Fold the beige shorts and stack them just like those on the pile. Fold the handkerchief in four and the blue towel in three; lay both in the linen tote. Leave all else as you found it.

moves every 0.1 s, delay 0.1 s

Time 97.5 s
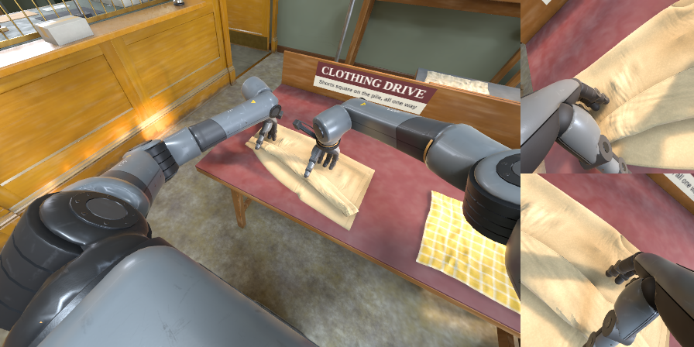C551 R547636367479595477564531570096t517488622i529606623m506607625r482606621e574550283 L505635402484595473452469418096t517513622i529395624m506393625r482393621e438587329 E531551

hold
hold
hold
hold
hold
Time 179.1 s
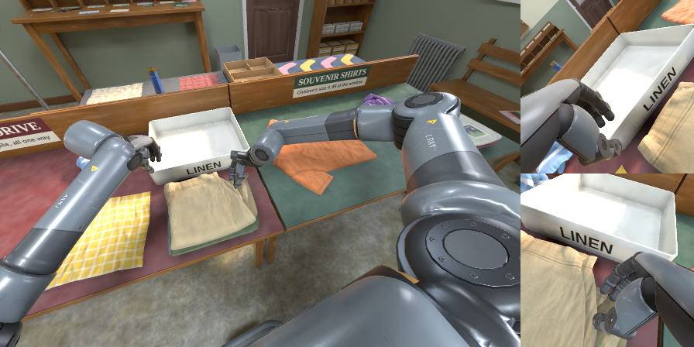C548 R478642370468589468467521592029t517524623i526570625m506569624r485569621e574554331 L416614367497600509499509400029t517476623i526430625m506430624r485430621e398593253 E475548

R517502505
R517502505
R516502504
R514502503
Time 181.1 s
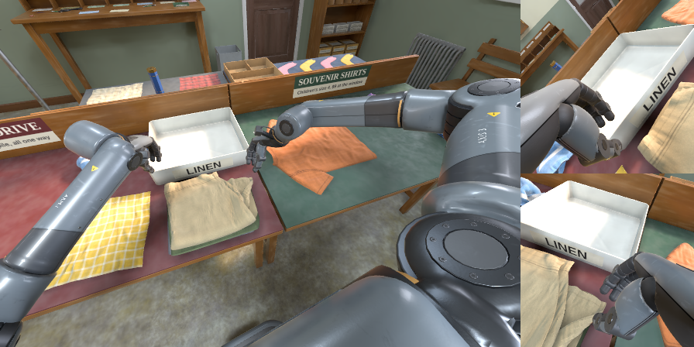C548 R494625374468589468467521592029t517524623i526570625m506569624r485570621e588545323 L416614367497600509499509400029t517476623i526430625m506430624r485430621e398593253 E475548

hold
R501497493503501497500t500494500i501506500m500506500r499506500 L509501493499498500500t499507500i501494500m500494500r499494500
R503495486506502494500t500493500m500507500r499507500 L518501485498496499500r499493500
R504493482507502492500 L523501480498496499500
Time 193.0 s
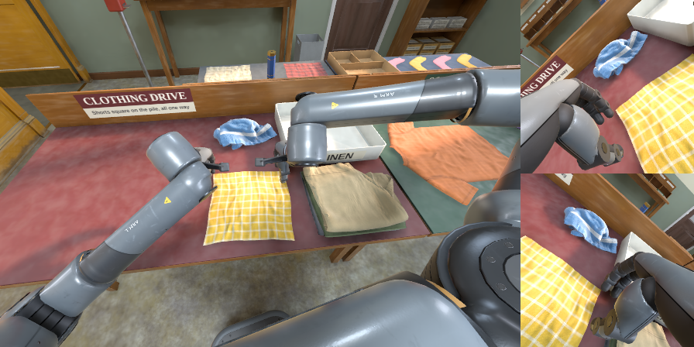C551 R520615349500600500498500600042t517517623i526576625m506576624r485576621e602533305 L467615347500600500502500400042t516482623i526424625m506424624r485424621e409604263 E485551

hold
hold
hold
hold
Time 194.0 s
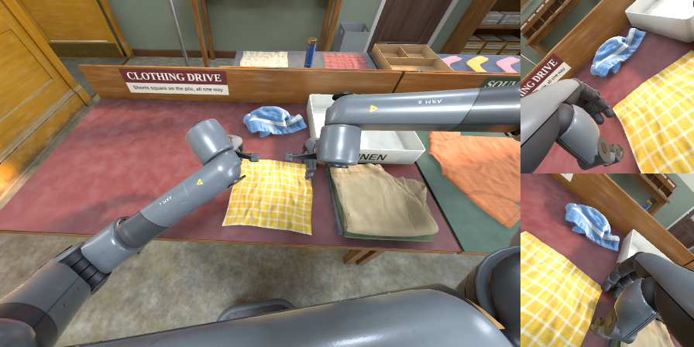C553 R535620346500600500510500599042t517517623i526576625m506576624r485576621e610535294 L481621351500600500490500401042t516482623i526424625m506424624r485423621e413605272 E492553

R503542499 L502542501
R503540499 L502540501
R502536499501501500500 L502535501501501499500
R501530499 L501529500
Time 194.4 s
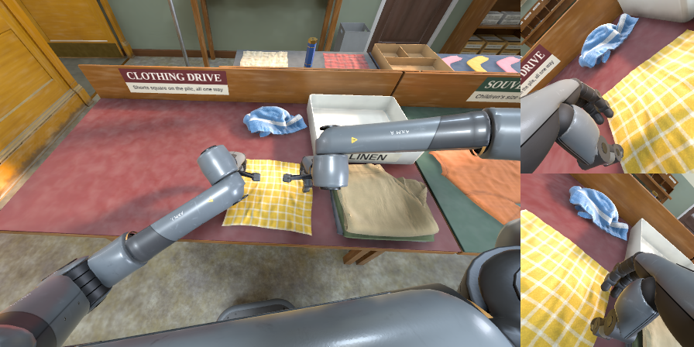C553 R536639346500600501511499599042t517517623i526576625m506576624r485577621e607544299 L483638352500600501489501401042t516482623i526424625m506424624r485423621e414608267 E492553

R500523500 L500522500
R500517500 L500516500e499501498
R500513500 L500512500
R500511500e495503505 L499510499
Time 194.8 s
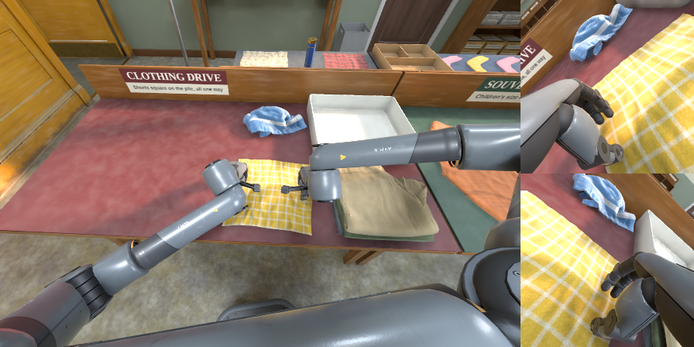C553 R536649346500600502512498599042t517517623i526576625m506576624r485577621e605551301 L483648352501600502488502401042t516482623i526424625m506424624r485423621e414610264 E492553

R500506500e496502503 L500506499
hold
Lt501501501
hold
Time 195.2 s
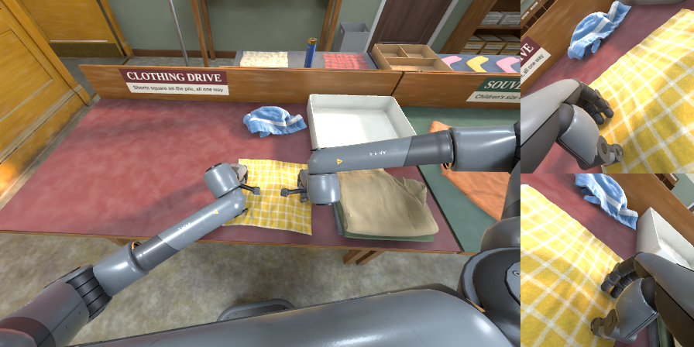C553 R536652346500600502512498599042t517518623i526576625m506576624r485577621e604552303 L483651352501600502488502401041t516482623i526424625m506424624r485423621e415610264 E492553

R500502500t500502500i500498500m500498500r500498500 Lt501499500i500502500m500502500r500502500
R500502500499500500500t500504500m500499500r501494500 L500503500499500501500t501495500i500503500m500501500r501507500
R500502501497500500500t501510499i500495499m500498500 L500504500497500501500t501489498i500506499m500503499
R501503502497500500500t502519496i499490498m500495499r500496500 L500504501496500500500t502481496i499510498m500505499
R501503502497500500500t502526493i499486497m500492498r500497500 L499504501496500500500t502478494i499513497m500507498r500503500
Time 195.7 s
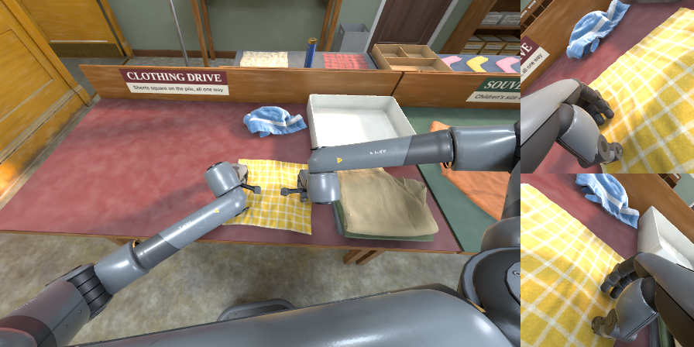C553 R536652346500600499512501599037t517521623i526573624m506575624r485572621e604552303 L483651352500600500488500401035t517477623i526427625m506426624r485429621e415610265 E492553

R500502500t501518495r500497500 Lt501487497m500506500r500503500
Rt500505499i500495499m500496500r500495500 Lt499514504i501493502m500498502r500497500
Rt499495503i500500501m500498501r500495500 Li501488503m500495503
Rt499493503i500502501 Lt499514503i501489503m500496503r500499500
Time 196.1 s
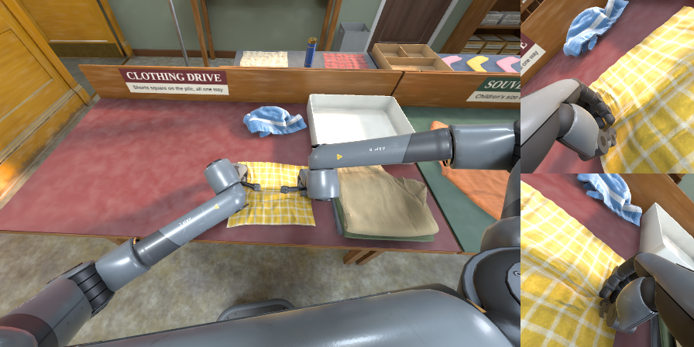C553 R536653346500600497512503599004t518544618i525560622m506567622r486568621e603552303 L483651352500600497488497401011t518463620i525437622m506433623r485431621e415610266 E492553

Rt499490504i500505502m500501502r500501500 Li501492502m500497502r500501500
Rt499487503i501508502m500503501r500505500
Rt500487503i501508502m500504502
Ri501508501m500504501
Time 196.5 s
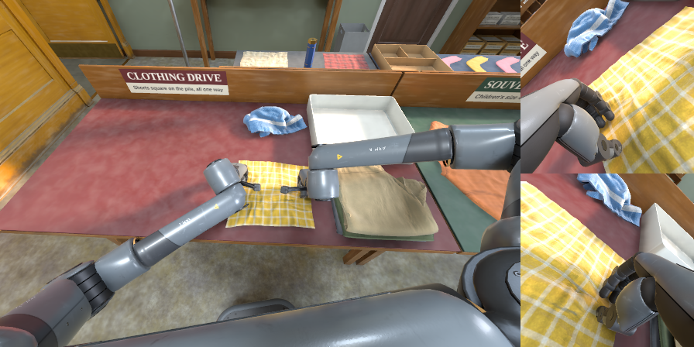C553 R536653346500600497512503599016t517532622i525563623m506566623r486567621e603552303 L483651353500600498488498401030t517476623i526429625m506430625r485430621e415610266 E492553

Rt500494501i501507501m500504501 Li500496501
Rt500495500i501506501r500501500
Li500497501
Rt500502500i500502501r500497500 Lt500499500i500501500m500501500r500504500
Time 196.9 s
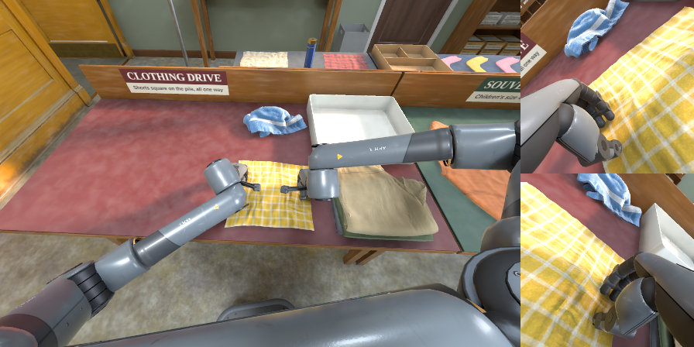C553 R536652346500600497512503599029t517524624i526569624m506570624r485570621e604551303 L483650353500600498488498401030t517476623i526429625m506430625r485430621e415610266 E492553

Rt500510499i500498500m500499500r500495500 Lt501494499i500504499m500503499r501507500
Rt501518496i500494499m500496499 Lt500499500i500503499m500501499r500503500
Rt502523493i499490497m500494498 Lt500495499i500505499m500502499r500504500
Rt502521492i499488497m500493498r500499500 Lt500501501i500501501m500502501r500499500
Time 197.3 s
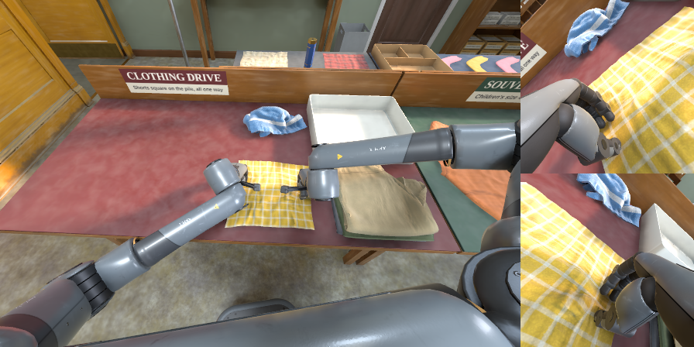C553 R536652346500600497512503599020t517532622i525567624m506569624r486566621e604551303 L483651353500600498488498401025t517473623i525432624m506432624r486435621e415610266 E492553

Rt501512496r500498500 Lt500498500i500501500m500500501r500501500
Rt500503500i500497500m500497500r500497500 Lt501487497i500506499m500504499r500501500
Rt500498502i500498500m500499501r500497500 Lt500498500i500501500m500501500r500501500
Rm500499501r500497500 Lt500494498i500504499m500503499r500503500
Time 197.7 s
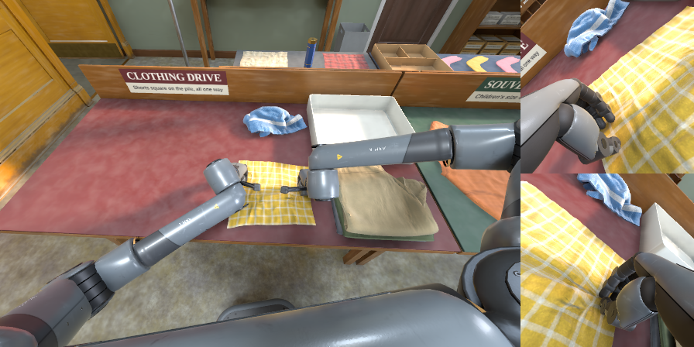C553 R536653346500600497512503599000t518547618i525560622m506562622r486563621e603552303 L483651353500600498488498401019t517469623i525435624m506434624r486436621e415610266 E492553

Rt500497502i500499500r500497500 Lt499504502i500499501m500500501r500499500
Rt499495503i500501501 Lt500500501i500499500r500502500
Rt499493503i500502501m500501501r500498500 Lt501492498i500504499m500502500r500502500
Rt499493503 Lt500501500i500498501m500499500r500501500
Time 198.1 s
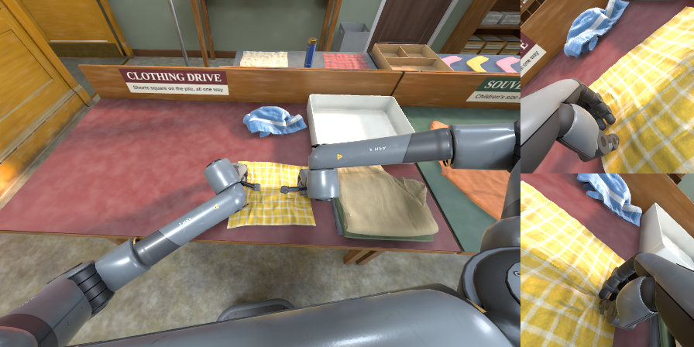C553 R536653346500600497512503599000t518544620i525559623m506561623r486560621e603551303 L483651353500600497488497401015t517468623i525437624m506436624r486437621e415610266 E492553

Ri500502501m500500501r500498500 Lt500505501i500499502m500500501r500498500
Lt499505502i500500501m500501501r500499500
Lt500498500i500499500m500500501r500503500
Rr500499500 Lt500499500i500500501m500501500r500501500
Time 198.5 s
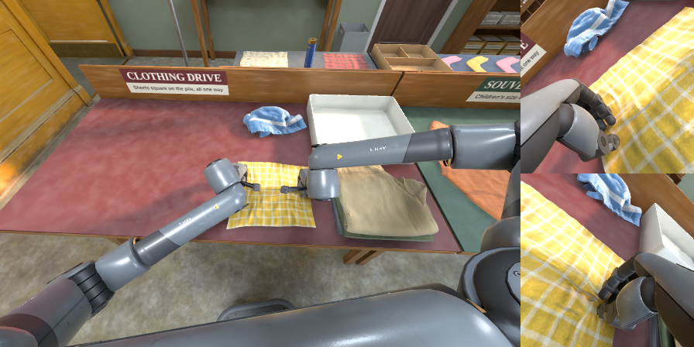C553 R536652346500600497512503599006t517539622i525560624m506561624r486558621e604551303 L483651353500600497488497401014t517469623i525439624m506437624r486437621e415610266 E492553

Rt500498501 Lt500496499i500502500m500501500r500505500
Rt500502499i500500501m500499500 Lt500499501i500499501r500501500
Rt501506498i500497500m500498500 Lt500498500i500501500r500503500
Rt501509497i500496499m500497499 Lt501491497i500505498m500503499r500503500
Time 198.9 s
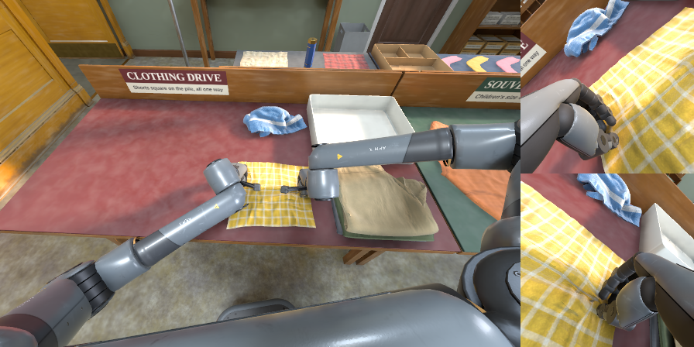C553 R536652346500600497512503599006t517539623i525560624m506561624r487557621e604551303 L483651353500600497488498401010t517465623i525440624m506438624r486441621e415610266 E492553

Rt501506498r500499500 Lt500498499i500500501m500500501r500501500
Rt501510496i500494498m500497499 Lt500494499i500502500m500501500r500501500
Rt502514494i499492497m500496498 Lt499504502i500498501m500500501r500499500
Ri499491497 Lt500500501i500501500m500501500r500502500
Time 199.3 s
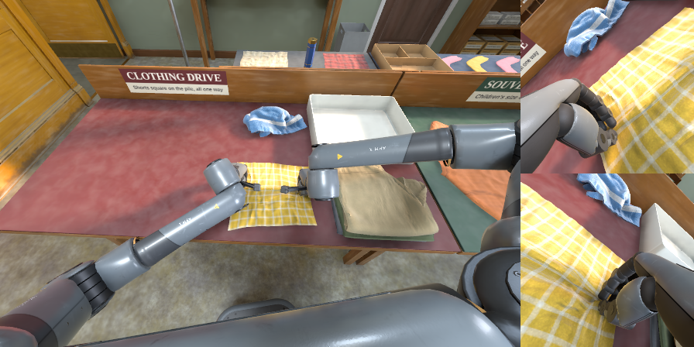C553 R536652346500600497512503599000t518544621i525558623m506559623r487556621e604551303 L483651353500600497488497401002t517460622i524443624m506440624r487443621e415610266 E492553

Rm500496499 Lt501490496i499507498m500504499r500503500
Rt503519491i499487495m500494498 Lt503477490i499513495m500507497r500504500
Rt503521489i499486494m500493497r500499500 Lt504474487i499515494m500508497
Rt503522489m500493497 Lt503480489
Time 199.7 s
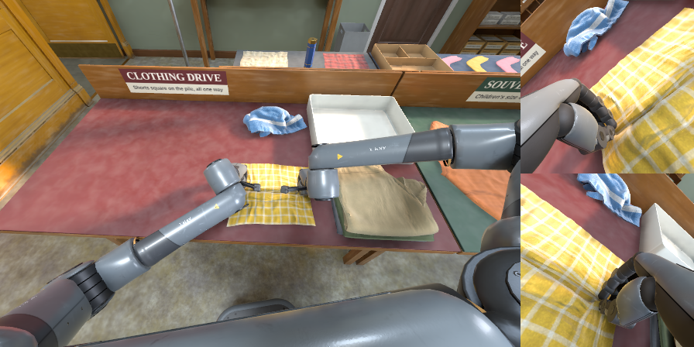C553 R536652346499600497512503599000t517545620i524558623m506558623r487556621e604551303 L483651352500600497488497401000t517453620i524446623m506445622r487446621e415610266 E492553

Ri499486494m500493497r500499500 Lt504482491i499514494m500505498r500501500
Lr500501500
Ri499485494m500492497r500499500 Li499515494m500505498
Lt505482491r500501500
Lm500506498r500501500
Li499516493r500502500
Rt504519490i499485494m500491496r500499500 Lt505481490
Lm500506497
hold
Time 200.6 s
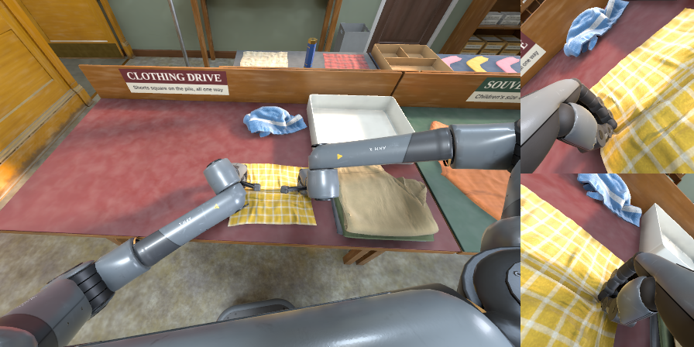C553 R536652346500600497512503599000t517549619i524556623m506558624r487554621e604551303 L483651353500600497488497401000t516451619i524446624m506447623r487450621e415610266 E492553

R501500501i499486494 L499501500
R501496500 L499497500
R500492500t504519490 L500492500
R499488500 L500488500i499517492
R500487500i499485494 L500487500
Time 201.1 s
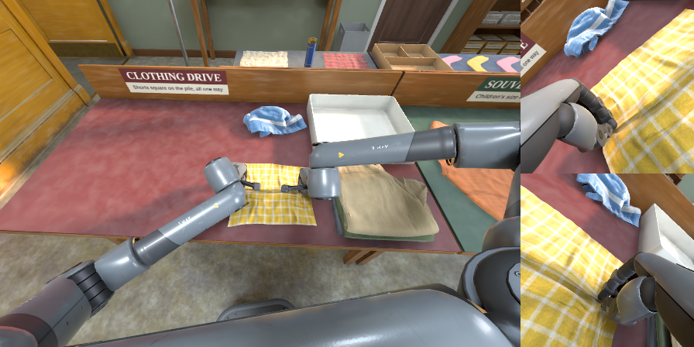C553 R536651345500600497512503599000t517550619i524556624m506558624r487553621e604550302 L483649352500600496488497401000t516450619i524446624m506447623r487450621e415609266 E492553

R500487500m500490496 L500486500
R500487500r500499500 L501487500
R500488500i499485493 L500489500r500499500
R500492500 L500492500
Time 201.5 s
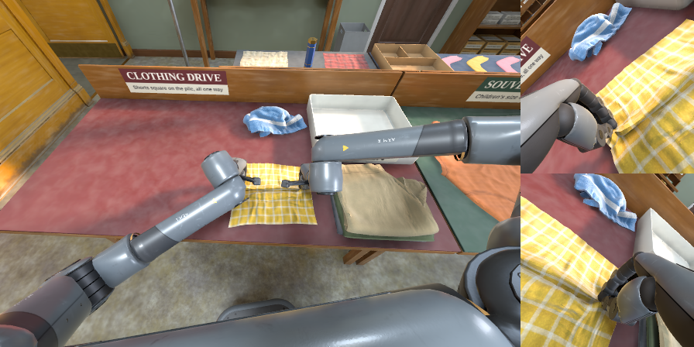C553 R536645346500600497512503599000t516551619i524556624m506558625r487553621e605547301 L483644352500600497488497401000t516450619i524446624m506447623r487450621e415609267 E492553

hold
Rm500490495 Lt504484492i499515494
Lt503492496i499510496m500503499
Lt502499499i500506498m500501500
Lt500507501i500501500m500498501
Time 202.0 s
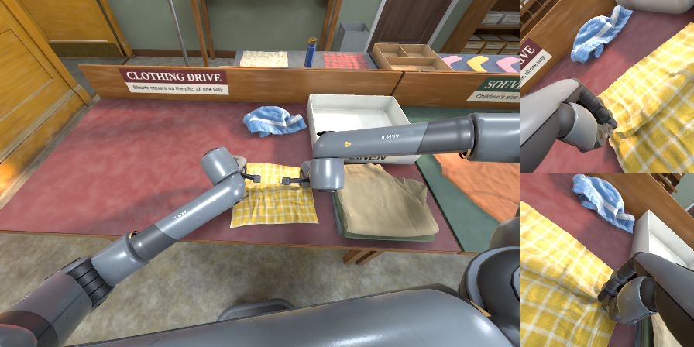C553 R536643346500600497512503599000t516551619i524556624m506558625r487552621e606546300 L483642352500600496488496401000t516451620i524445624m506446624r487449621e415608267 E492553

Lt500508502i500499501m500497502r500499500
L501500499t499514503i501493502m500491502r499492501
L501501499501499500500t500524503i502483502m500481502r498479501
L501502498t500529501i502475500m500479500r498476501
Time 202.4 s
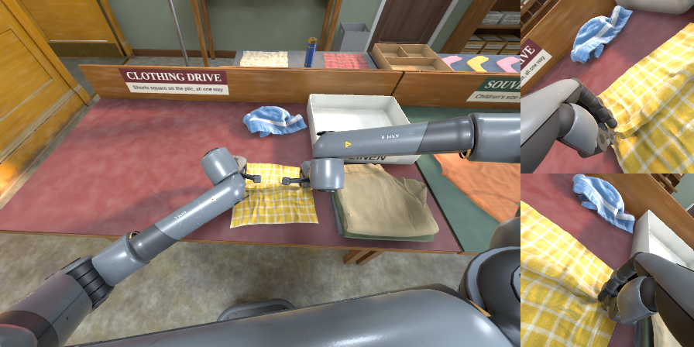C553 R536643346500600497512503599000t516551619i524556624m506558625r487552621e606546300 L483642352500600497488497401006t516463622i525441626m506440626r487444622e415608268 E492553

L501502497r499484499
L501501497501499500500i501489499m500489499r499491499
L501501498t501504500m500494499r499493499
L501501497i500499499
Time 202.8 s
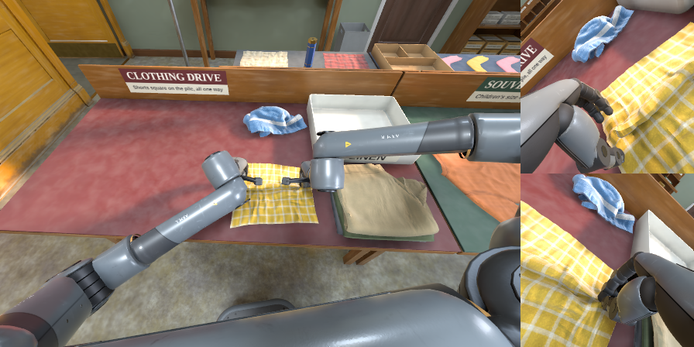C553 R536643346500600497512503599000t516551619i524556624m506558625r487552621e606546300 L484642351500600498489498401053t516488623i527419626m506420625r485423621e415609266 E492553

L501501497501499500500
L501502498t500499501
L502502498m500501500
L502502497
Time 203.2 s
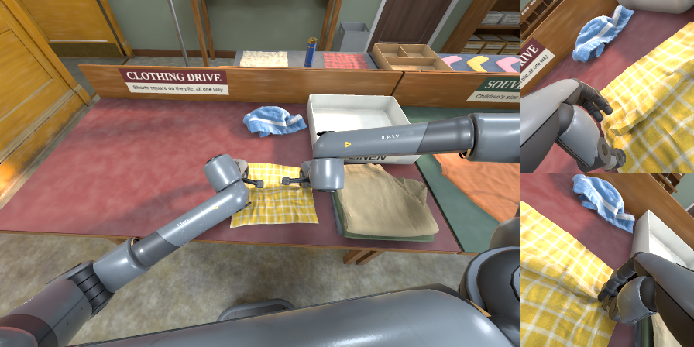C553 R536643346500600497512503599000t516551619i524556624m506558625r487552621e606546300 L484643350500600499490499400054t517489624i527418625m506418625r484418621e415610265 E492553

L501502497501499500500
L501502498
L501502498501500500500
L501503498501500500500
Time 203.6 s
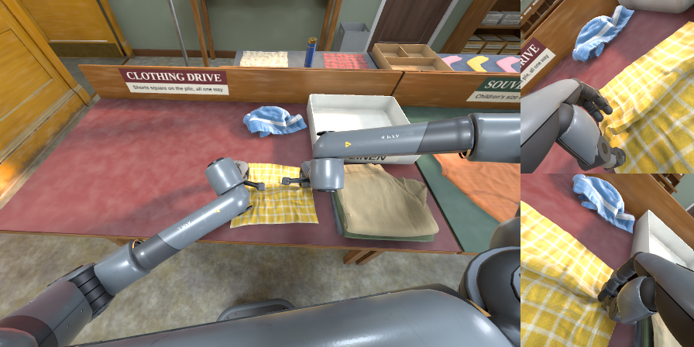C553 R536643346500600497512503599000t516551619i524556624m506558625r487552621e606546300 L485644349500600500491500400053t516488624i527418625m506419625r484418621e415610265 E492553

L500504498501499500500
L500504499
L500504499
L500507500
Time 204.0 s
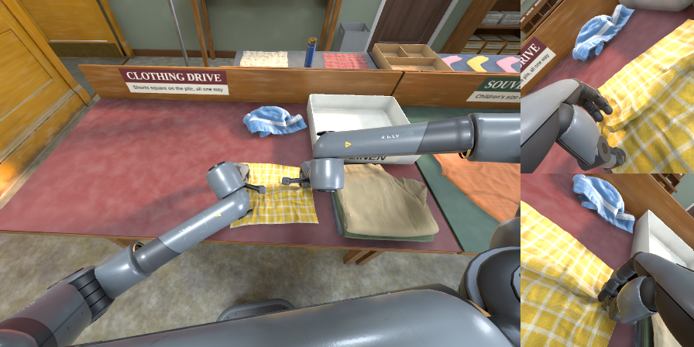C553 R536643346500600497512503599000t516551619i524556624m506558625r487552621e606546300 L485646349500600501492501400053t516488624i527418625m506419625r484418621e416611263 E492553

L500511500
L500513500
L500513500
L500508499
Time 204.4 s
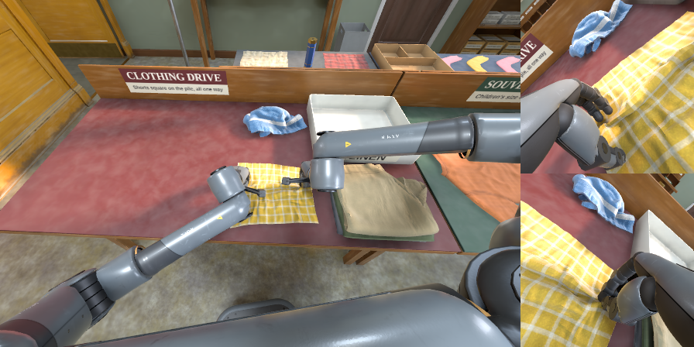C553 R536643346500600497512503599000t516551619i524556624m506558625r487552621e606546300 L485650349500600501492501400053t516488624i527418625m506419625r484418621e416612262 E492553

L500504499
Lt501500500
hold
Lt501498500i500503500m500502500r500502500
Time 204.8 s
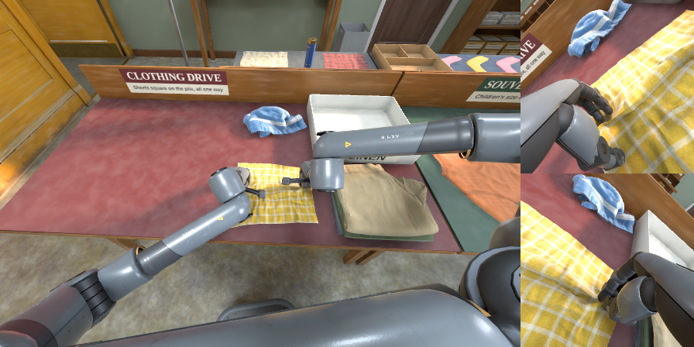C553 R536643346500600497512503599000t516551619i524556624m506558625r487552621e606546301 L485651349500600501492501400053t516488624i527418625m506419625r484418621e416612262 E492553

Lt501493500i500504500r501506500
Lt502485498i499508499m500504499
Lt502479497i499510499m500506499r500505500
Lt502479496i499511499m500507499r500504500
Lt501488498m500506499r501506500
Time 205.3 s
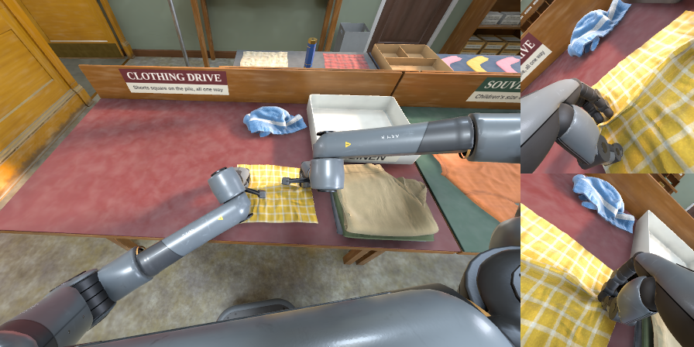C553 R536643346500600497512503599000t516551619i524556624m506558625r487552621e606546301 L485651349500600501492501400036t517477622i526426624m506423624r485424621e416612262 E492553

Lt499514502i500494501m500498501r500498500
Li501490501
Lt499512502i501492501m500498501r500498500
Lt500506501i500495501
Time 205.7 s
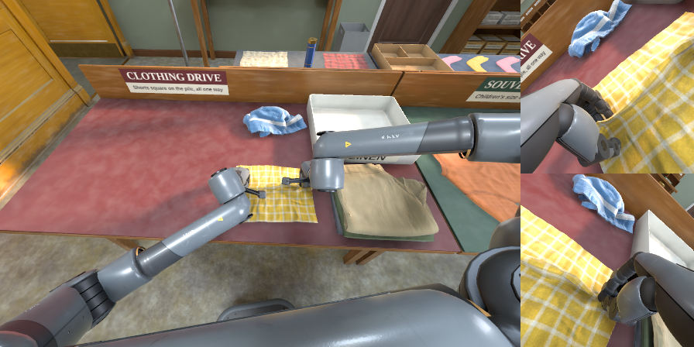C553 R536643346500600497512503599000t516551619i524556624m506558625r487552621e606546301 L485651349500600502492502400034t517476623i526427624m506425624r485425621e416612262 E492553

Lt500501501i500501500m500503500r500503500
Lt500497500m500501500r500505500
Lt501488498i500506499m500502499
Lt502481496i499511498m500504499
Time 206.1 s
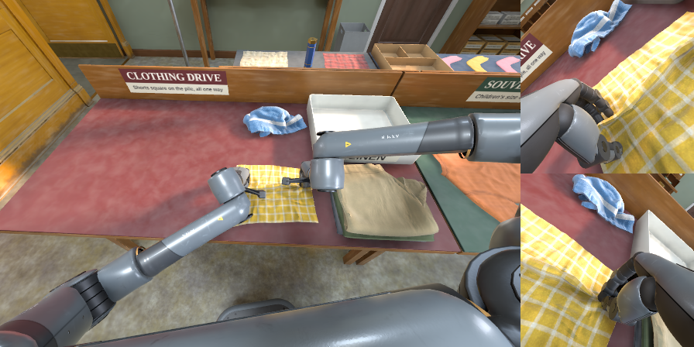C553 R536643346500600497512503599000t516551619i524556624m506558625r487552621e606546301 L485651349500600502492502400037t517478623i526424625m506426624r485427621e416612262 E492553

Lt502482496m500505499
Lt501483495i499511498m500507499r500503500
Lt500491497r500504500
L499502499500500500500t498515505i500496502m500499502r500502500
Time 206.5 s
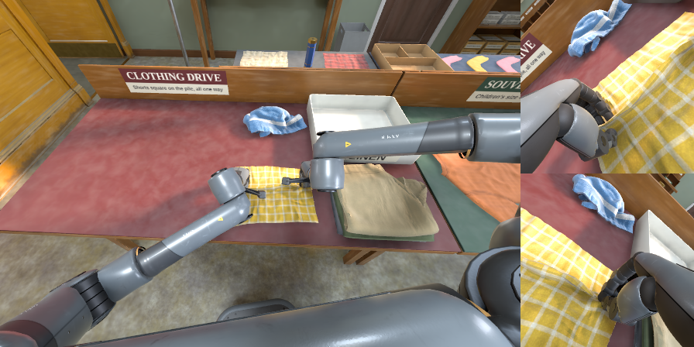C553 R536643346500600497512503599000t516551619i524556624m506558625r487552621e606546300 L485651349500600502492502400008t519458619i525436623m506432623r485431621e416612262 E492553

Li500494503m500499502
Lt499513504i500497502m500501501r500502500
Lt500498500m500501500r500505500
Lt501489497i500505498m500503499
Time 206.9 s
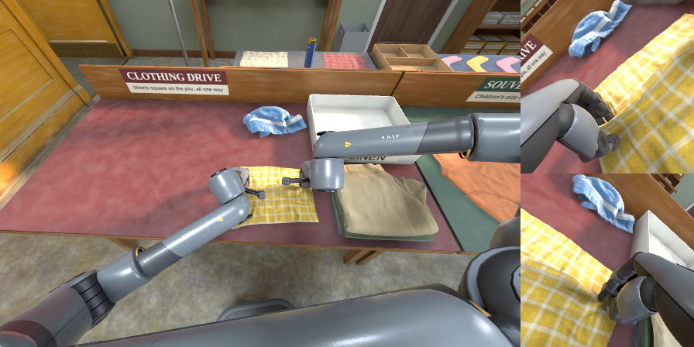C553 R536643346500600497512503599000t516551619i524556624m506558625r487552621e606546301 L485651349500600502492502400018t517468623i525435624m506433624r486433621e416612262 E492553

Lt501487497i500506498
Lt501489497i500506499m500503499r500502500
Lt501489496i499507498m500503499
Lt501488495i499508498m500505499r500502500
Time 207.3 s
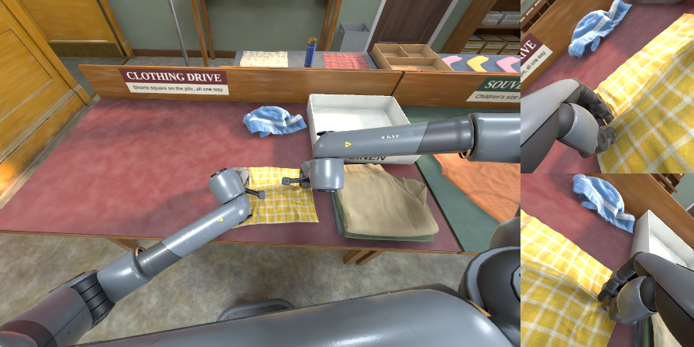C553 R536643346500600497512503599000t516551619i524556624m506558625r487552621e606546300 L485651349500600502492502400002t518456620i525440623m506437623r486438621e416612262 E492553

L500502499t502486494i499510497m500505499r500502500
Lt502484493i499511497m500505499r500502500
Lt503482492i499513496m500504499r500502500
Lt503482491i499514495m500504499r500502500
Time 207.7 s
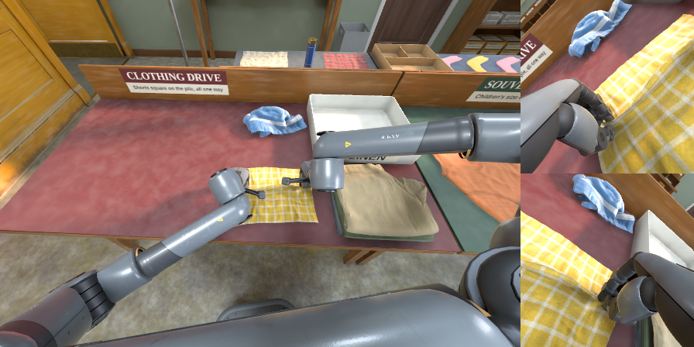C553 R536643346500600497512503599000t516551619i524556624m506558625r487552621e606546301 L485651349500600502492502400000t518454620i525440623m506442622r486440621e416612262 E492553

Lt503481490i499515494m500505498r500503500
hold
hold
Lt503481490
Li499516494
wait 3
R499493501501500500500 L499493500498499500500e498496506
